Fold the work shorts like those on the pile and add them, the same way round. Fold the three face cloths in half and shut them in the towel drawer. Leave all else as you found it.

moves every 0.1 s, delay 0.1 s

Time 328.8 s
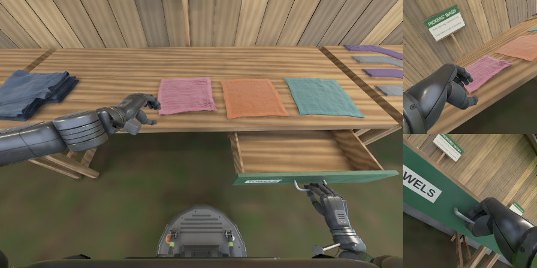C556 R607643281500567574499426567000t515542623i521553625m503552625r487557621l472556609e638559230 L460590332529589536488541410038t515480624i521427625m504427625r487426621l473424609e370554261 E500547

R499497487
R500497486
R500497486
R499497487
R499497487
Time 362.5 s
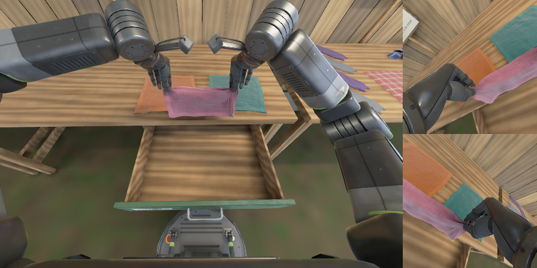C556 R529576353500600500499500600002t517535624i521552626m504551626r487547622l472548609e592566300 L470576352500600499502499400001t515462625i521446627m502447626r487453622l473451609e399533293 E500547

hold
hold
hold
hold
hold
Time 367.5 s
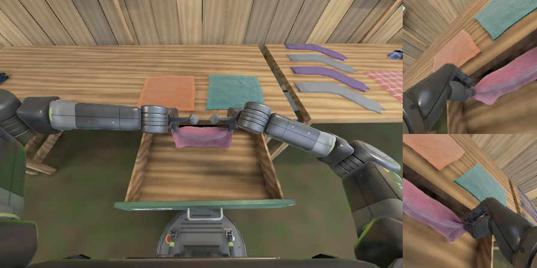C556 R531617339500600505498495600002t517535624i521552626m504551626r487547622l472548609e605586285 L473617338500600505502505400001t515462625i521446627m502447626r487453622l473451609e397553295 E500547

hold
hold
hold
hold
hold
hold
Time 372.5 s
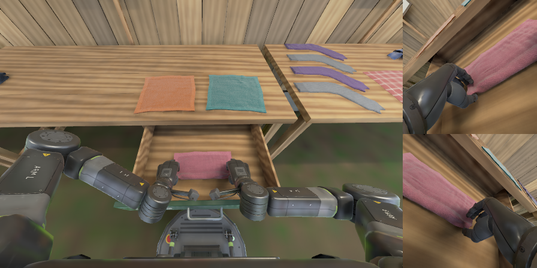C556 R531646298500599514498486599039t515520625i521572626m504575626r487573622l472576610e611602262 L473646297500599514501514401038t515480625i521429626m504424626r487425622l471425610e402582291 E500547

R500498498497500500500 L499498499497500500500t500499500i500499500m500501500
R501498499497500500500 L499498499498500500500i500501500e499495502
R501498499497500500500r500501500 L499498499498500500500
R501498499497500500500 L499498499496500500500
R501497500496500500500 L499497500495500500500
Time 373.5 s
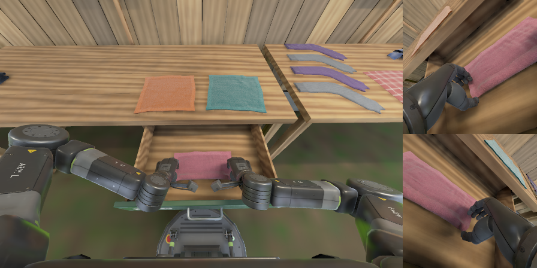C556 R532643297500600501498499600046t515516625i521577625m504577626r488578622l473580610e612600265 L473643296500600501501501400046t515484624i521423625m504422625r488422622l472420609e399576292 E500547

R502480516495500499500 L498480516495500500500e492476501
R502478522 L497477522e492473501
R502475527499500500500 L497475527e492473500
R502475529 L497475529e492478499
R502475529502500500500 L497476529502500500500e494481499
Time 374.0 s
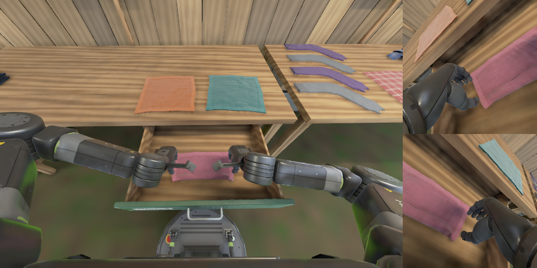C556 R533633306500600493498507600046t515516625i521577625m504577626r488578622l473580610e611594272 L471633305500600494501494400046t515484624i521423625m504422625r488422622l472420609e395565292 E500547

R501480524503500500500 L498480524503500500500e496485499
R500484518503500500500 L500484518503500500500
R500491510 L500491510
hold
hold
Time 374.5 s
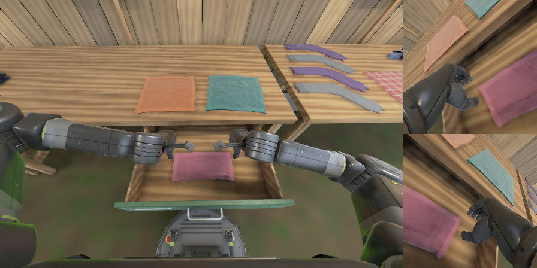C556 R533625317500600496498504600046t515516625i521577625m504577626r488578622l473580610e610590277 L471625316500600497501497400046t515484624i521423625m504422625r488422622l472420609e393558292 E500547

hold
hold
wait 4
R505492502501500500500 L495493502501500499500
R512485505 L489485506
R519477509502501500500 L482477509502500500500
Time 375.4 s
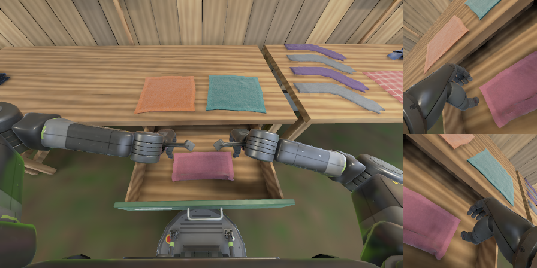C556 R534624318500600497498503600046t515516625i521577625m504577626r488578622l473580610e611589277 L470624316500600497501497400046t515484624i521423625m504422625r488422622l472420609e393558291 E500547

R524474510502501500500e520478493 L476474511
R529476509 L471477510502500500500
R533482507502500500500 L467482509502500500500
R537488505 L463488506e472491465
R539492504 L461493504e474492463
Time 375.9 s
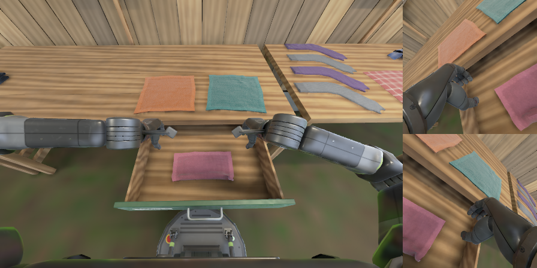C556 R547613322500600500499500600046t515516625i521577625m504577626r488578622l473580610e621579271 L458613322501600500501500400046t515484624i521423625m504422625r488422622l472420609e381551280 E500547

R540495504 L460495503
R540496503 L460496502
R539497502 L460497501
R540497502 L460497501
R540497501 L460497501
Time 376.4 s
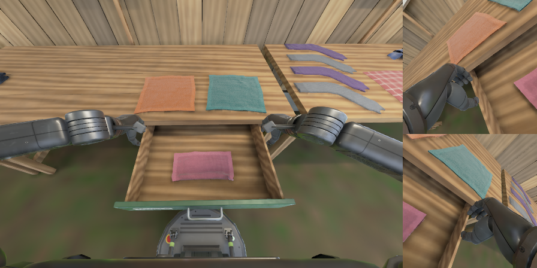C556 R566611325500600500499500600046t515516625i521577625m504577626r488578622l473580610e632569255 L438611323501600500501500400046t515484624i521423625m504422625r488422622l472420609e370550261 E500547

R539498501 L461498501
R537498500 L463498500
R533499500 L467499500
R527499500 L474499500
R520499500 L480500500
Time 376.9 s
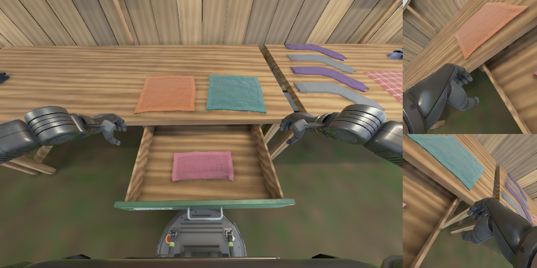C556 R587610325500600500499500600046t515516625i521577625m504577626r488578622l473580610e638557239 L418611324501600500501500400046t515484624i521423625m504422625r488422622l472420609e364551241 E500547

R511499500 L489500500
L496499500
hold
hold
hold
hold
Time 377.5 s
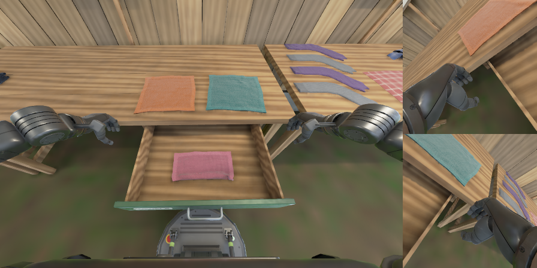C556 R591610326500600500499500600046t515516625i521577625m504577626r488578622l473580610e638555237 L414610324500600500501500400046t515484624i521423625m504422625r488422622l472420609e364552239 E500547

hold
R500500500
L500500501
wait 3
R492495505 L501495504
R482489510 L502491510
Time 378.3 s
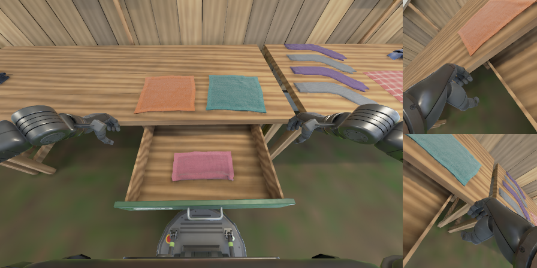C556 R591610326500600500499500600046t515516625i521577625m504577626r488578622l473580610e638555237 L414611324500600500501500400046t515484624i521423625m504422625r488422622l472420609e364552240 E500547

R473484517500499500500 L503487516
R468481521 L504486520500499500500
R465481523500498500500e485520545 L505485521
R464481524 L505485522500499500500e506492523
R464483523500499500500 L504485522500499500500e506492521
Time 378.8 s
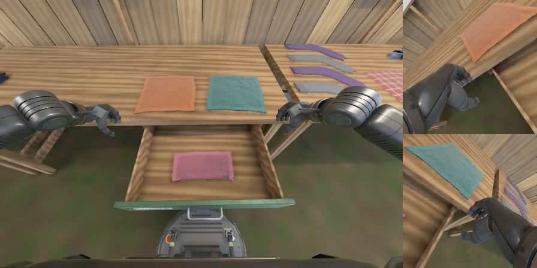C556 R578603334500600500498500600046t515516625i521577625m504577626r488578622l473580610e634565253 L416605332500600500502500400046t515484624i521423625m504422625r488422622l472420609e365550247 E500547

R463485524500499501500 L504486523e507491522
R462489525 L505489523500499500500
R462493525500499500500 L506491524
R462496525 L506493524500499500500
R463497526 L505496524
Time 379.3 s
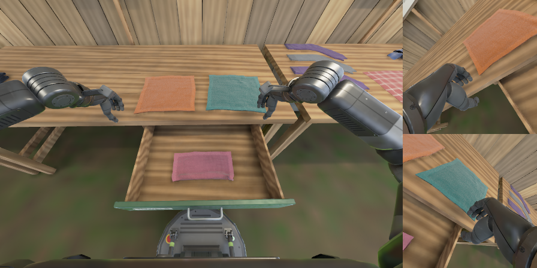C556 R559597346499600500496500600046t515516625i521577625m504577626r488578622l473580610e621571275 L418599344500600500504500400046t515484624i521423625m504422625r488422622l472420609e369546258 E500547

R463498526 L505498524501499500500
R463498527 L505499525
R463498527 L506498525
R464498527 L506498525
R464499527e464495524 L506499525
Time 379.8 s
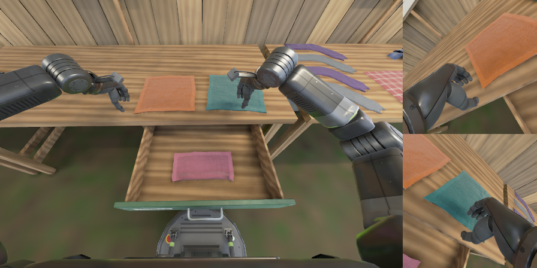C556 R540597360500600499496501600046t515516625i521577625m504577626r488578622l473580610e604573292 L421599356501600500505500400046t515484624i521423625m504422625r488422622l472420609e374545268 E500547

R464498527 L505499525
R464498527 L505499525
R463499526 L505500525e516497521
R462499526 L506500525
R463499526 L506499525
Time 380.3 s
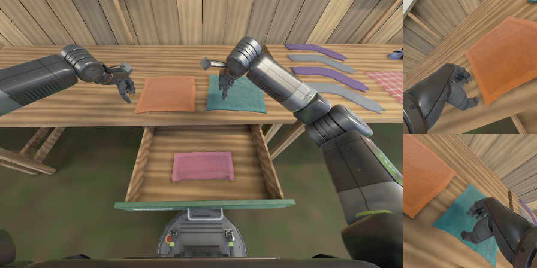C556 R522597373500600499496501600046t515516625i521577625m504577626r488578622l473580610e584570303 L423599369501600500505500400046t515484624i521423625m504422625r488422622l472420609e381545278 E500547

R463501525 L506499525
R463502524 L506500525
R463504524 L506501525
R463505524e449485505 L506501524
R465506522e449480502 L506501522
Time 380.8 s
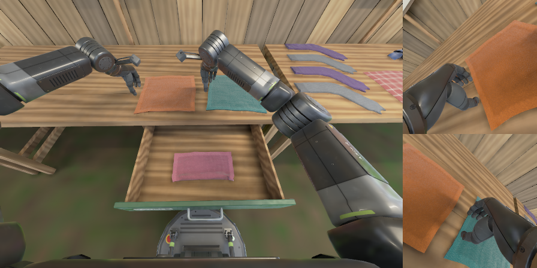C556 R503598386500600499496501600046t515516625i521577625m504577626r488578622l473580610e561566309 L426600382501600500505500400046t515484624i521423625m504422625r488422622l472420609e390545288 E500547

R469504519e450477498 L505501520
R475503515e452479495 L504500516
R482502511e456483492 L504500512
R491500506501500501500 L503499506
hold
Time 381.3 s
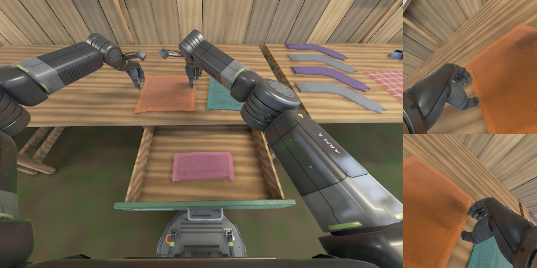C556 R488601395500600499496501600046t515516625i521577625m504577626r488578622l473580610e538556307 L428601392501600500505500400046t515484624i521423625m504422625r488422622l472420609e398547294 E500547

L501499499500500501500
hold
hold
R501499498
hold
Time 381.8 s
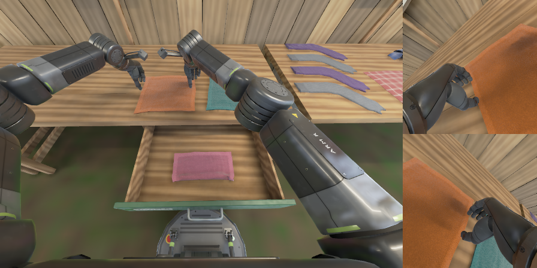C556 R487601396500600500495500600046t515516625i521577625m504577626r488578622l473580610e535555307 L428601393500600500505500400046t515484624i521423625m504422625r488422622l472420609e399547295 E500547

L501497498
hold
hold
hold
R502501498 L501501499
R502504498 L501504500
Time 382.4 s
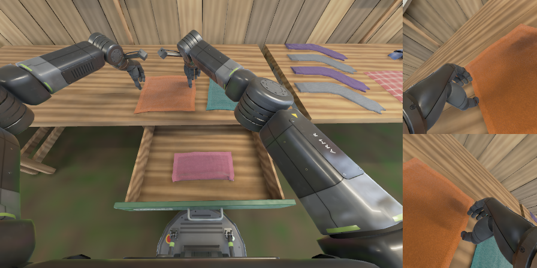C556 R487601396500600500495500600046t515516625i521577625m504577626r488578622l473580610e535555307 L428601393500600500505500400046t515484624i521423625m504422625r488422622l472420609e399547295 E500547

R502508498 L501508500
R502510498 L501510500
R502511498e497502499 L501510500
R502511498 L501510500
R502510498 L501510499
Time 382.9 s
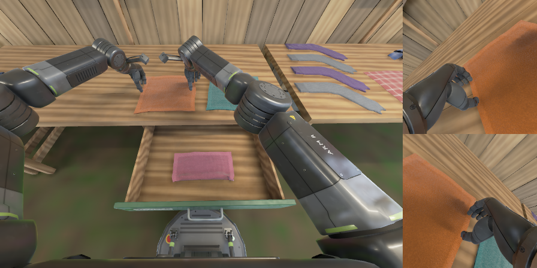C556 R487606396500600500495500600046t515516625i521577625m504577626r488578622l473580610e535557307 L428606393500600500505500400046t515484624i521423625m504422625r488422622l472420609e400549295 E500547

R501511497 L501511499
R501510498 L501510499
R501508498 L501508499
R501506498 L501506498
R501504498 L501504499e503500502
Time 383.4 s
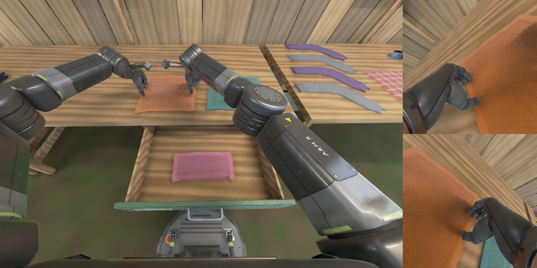C556 R487611396500600500495500600046t515516625i521577625m504577626r488578622l473580610e534559306 L428611393500600500505500400046t515484624i521423625m504422625r488422622l472420609e400552296 E500547

R502502498 L501502499
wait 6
Rm500500499
hold
hold
R501499497 L502499499
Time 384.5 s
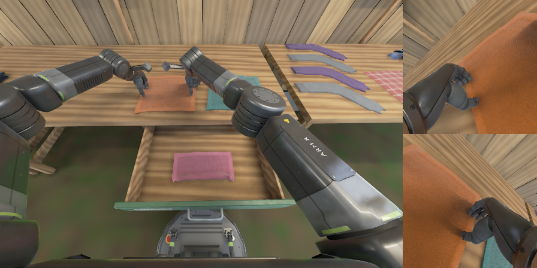C556 R487612397500600500495500600046t515516625i521577625m504577625r488578622l473580610e534560306 L428613393500600500505500400046t515484624i521423625m504423625r488422622l472420609e400551296 E500547

R501500497m500500501 L502501499
R501502498 L501502498
R501502498 L501502498
R501503498 L501503499
L501503499
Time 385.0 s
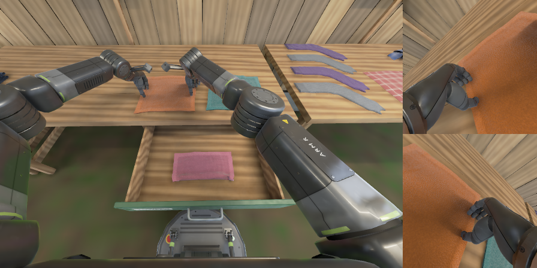C556 R487613397500600500495500600046t515516625i521577625m504577625r488578622l473580610e533560306 L428613394500600500505500400046t515483624i521423625m504422625r488422622l472420609e400552296 E500547

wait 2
Lm501500500
Rt500500499
hold
Ri500500501
hold
Rt500502500i500498500m500497500r500497500 Lt500497500i500502500m500502500r500503500l500502500
Rt500504501i500494500m500495500r500495500l499497500 Lt500495500i500504500m499505500r500505500l500505500
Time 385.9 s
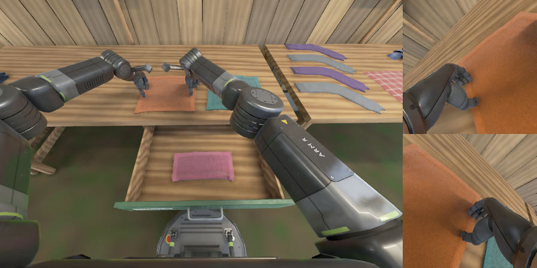C556 R487613397500600500495500600046t515516624i521577626m504577625r488578622l473580610e532560306 L428613394500600501505501400046t515484624i521423625m505423625r488422622l472420609e401552297 E500547

Rr500495500 Lr500506500
Rt500504500i500494499m500495500r500495500 Lt500495500i500504500m500504500r500506500l500505500
Rt500505500i500493499m500495500r500495500l500497500 Lt500495500i500504500m500504500r500506500l500505500
Rt500505500i500494500r500495500l500496500 Li500504500m500504500r500506500l500505500
Rt500505500m500496500r500495500 Lt501495500i500504500m500504500r500506500l500505500
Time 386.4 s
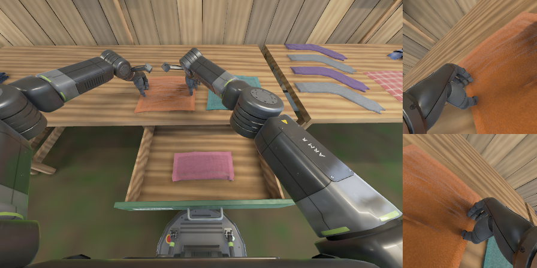C556 R487613397500600500495500600036t515519624i521570625m504571625r488571622l472577610e532560306 L428613394500600501505501400037t514480625i521427625m504428625r488430622l472427609e401552297 E500547

Rt500505500i500496500m500496500r500495500l500496500 Lt501495500i500504500m500504500r500506500l500505500
Rt500506500i500494500m500496501r500495500l500496500 Lt501494500i500504500m500504500r500506500l501505500
Rt500506500i500494500m500496501r500495500l500496500 Lt500494499i500504500m500504500r500506500l501506500
Rt500506500i500494500m500496501r500495500l500495500 Lt500494499i500504500m500504500r500506500l500506500
Rt500506500i500493500m500495500r500495500l500494500 Lt500494500i500504500m500504500r500506500l500505500
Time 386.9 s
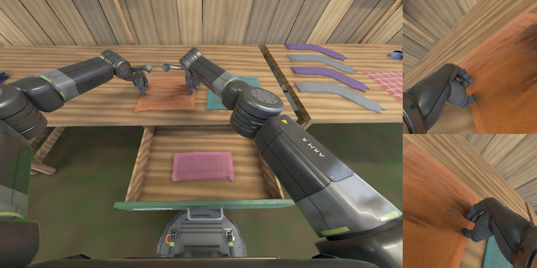C556 R487613397499600500495500600023t515526625i521562626m504564625r488562622l472570610e532560306 L428613394500600500505500400026t515474624i521433625m504434625r488441622l473436609e401552297 E500547

Rt500506500i500493500m500495500r500495500l500494500 Li500505500m500504500r500506500l500505500
Rt500507500i500493500m500495500r500495500l500494499 Lt500496500i500505500m500505500r500506499l500506500
R502502498t500507499i500492499m500495500r500495500l500494500 Lt500494500i500505500m500505500r500506499l500506500
Rt500508499i500492499m500495500r500495500l500494500 Lt500494500i500505500m500505500r500506500l500506500
Rt500508499i500492498m500495500r500495500l500495500 Lt500494500i500506500m500505500l500506500
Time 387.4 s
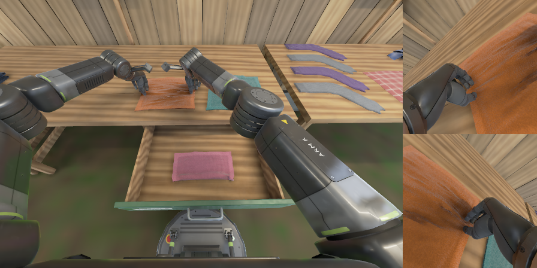C556 R487613397499600500495500600010t515531625i521555626m504557625r488555622l472561609e532560306 L429613394500600501505501400016t515469625i521438626m504440625r488449621l472444609e401552297 E500547

Rt500505499m500495500r500495500l500494500 Lt500493500i500506500m500505500l500505500
R502503498t500502499i500497499m500494500r500495500l500494500 Lt500492500i500507500m500505500
Rm500494499l500494500 Lt500496499i500508499m500506499
Rm500494499l501495500 Li500502499m500507499
Rt501519494i499490496m500496497 L500504498m500507499
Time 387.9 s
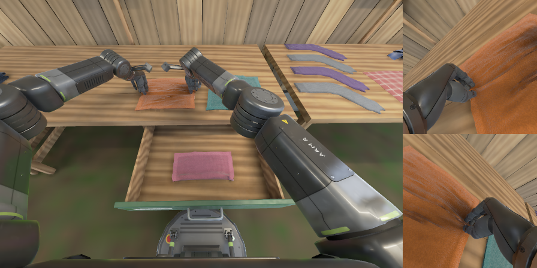C556 R487613397499600500495500600005t515532625i521552626m504551626r488548622l472552610e533560306 L429613394500600501505501400007t514466626i521443627m504445626r488453622l472451610e401552297 E500547

Rt503533486i498482492m501493495 Lm500507499
R502502498t505543478i497476488m501490493 L500503497t501486496i500507498m501503498
R502502498m501490494 Lt503471489i499514495m501505496
L499503498t506458480i499521491m501509494
Rt505541478i497475488m503490495 Lt506456477i498521490m501511494
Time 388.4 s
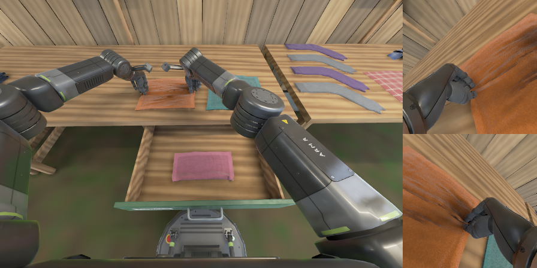C556 R487613397499600500495500600001t516535624i522552626m502550624r488547622l473549610e533560306 L429613394500600501505501400004t514466625i521447625m504448626r488453622l472451610e400552297 E500547

hold
Rt505541478i497474487m502488494 Lm502512494
L500503499
hold
Rt505542478
hold
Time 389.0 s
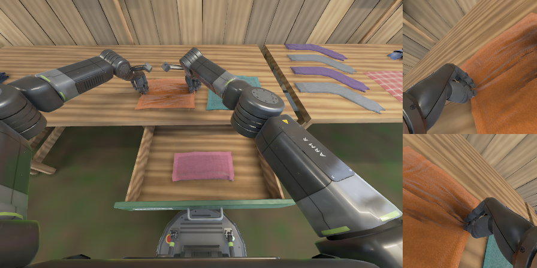C556 R487613397499600500495500600001t515535625i521552626m504551625r488547622l473549610e533560306 L428613394500600500505500400002t515465625i523447625m504447626r488453622l472451610e400552297 E500547

hold
R502503499500500499500i497474487
hold
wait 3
R502502498
hold
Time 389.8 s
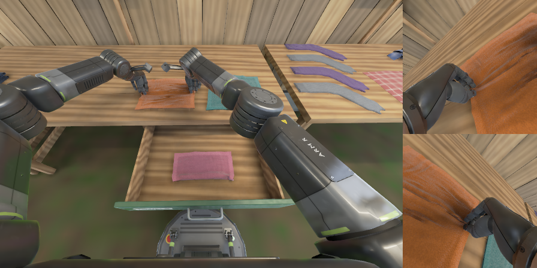C556 R487613397500600500495500600001t516536625i522552626m504551625r488547622l473549610e532560306 L428613394500600500505500400002t515465625i523447625m504447626r488453622l472451610e401552297 E500547

hold
R501503499
hold
hold
hold
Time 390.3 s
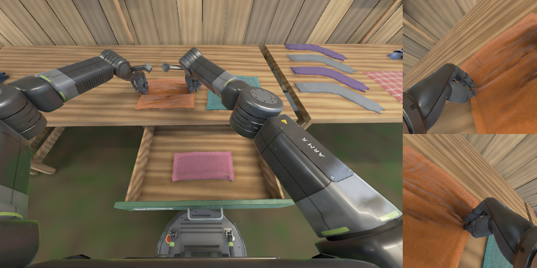C556 R487613397500600500495500600001t516536625i522552626m504551625r488547622l473549610e532560306 L428613394500600500505500400002t515465625i523447625m504447626r488453622l472451610e401552297 E500547

R502496499 L500496499
R502489498 L500489499
R502479498 L500480498
R502472497 L500472497
R502468496500499501500 L500468496500499500500
R503469495 L500469497
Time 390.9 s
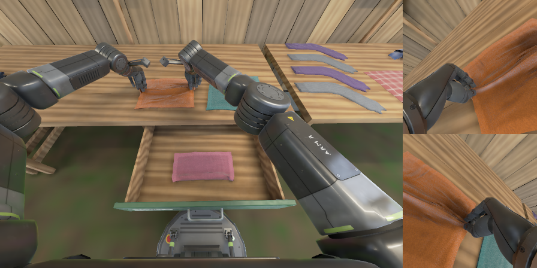C556 R487605396500600500495500600000t516536625i522552626m504551626r488547622l473549610e536556307 L428605393500600500505500400002t515464625i523447625m504447626r488453622l472451610e399548295 E500547

R503470496 L501470498
R503470496e503481501 L502471497
R503471495e504481501 L502470496e501485499
R505471494e506483501 L502471495
R505471492 L503471494
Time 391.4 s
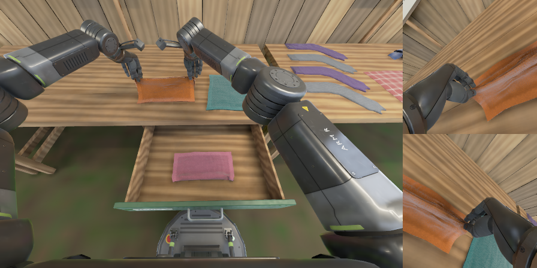C556 R488592395500600500495500600000t516536625i522552626m504551626r488547622l473549610e539549308 L428592392500600500506500400002t515464625i523447625m504447626r488453622l472451610e399542294 E500547

R506472491 L504472492
R509476487500501500500 L507475488500501500500
R512480483 L510479484
R515485479 L513485480
R517489477 L515489478
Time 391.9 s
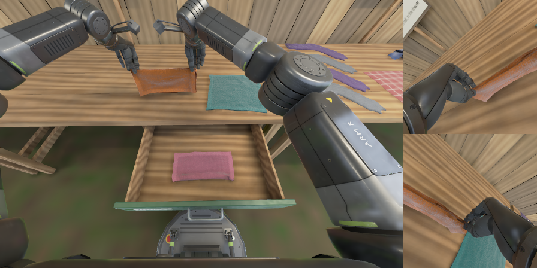C556 R491579389500600500495500600000t516536625i522552626m504551626r488547622l473549610e551543309 L431579387500600500505500400002t515464625i523447625m504447626r488453622l472451610e396536291 E500547

R518493476 L517493477
R519495476 L517493477
R518496475 L518495476e495493494
R519497475499501500500 L518496476499501500500
R519497476 L518497477
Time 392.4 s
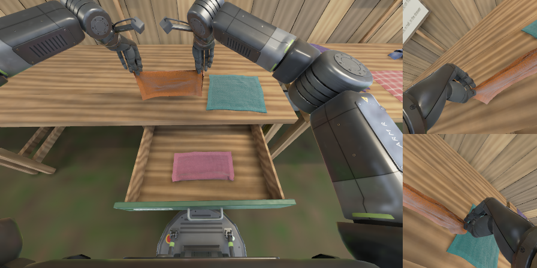C556 R499576378500600500496500600000t516536625i522552626m504551626r488547622l473549610e567543309 L439576376500600500504500400002t515464625i523447625m504447626r488453622l472451610e392533287 E500547

R519498477 L518498477
R519499477500500500500 L519499478
R519500477 L519499478
R520501477 L520500478501501500500
R520501477 L520500477
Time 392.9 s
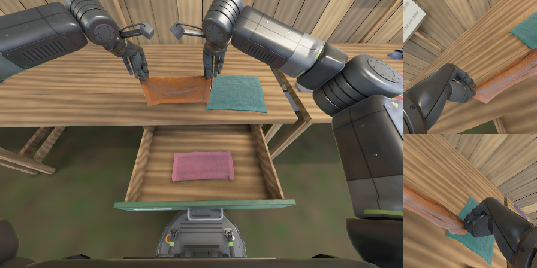C556 R507575368500600501496499600000t516536625i522552626m504551626r488547622l473549610e578545307 L447575366500600500504500400002t515464625i523447625m504447626r488453622l472451610e391532286 E500547

R520501477500501500500 L520500478
R520500478 L520500479e504494502
R520501478 L520501479
R520501478500500500500 L520501479
R520502478 L520502479
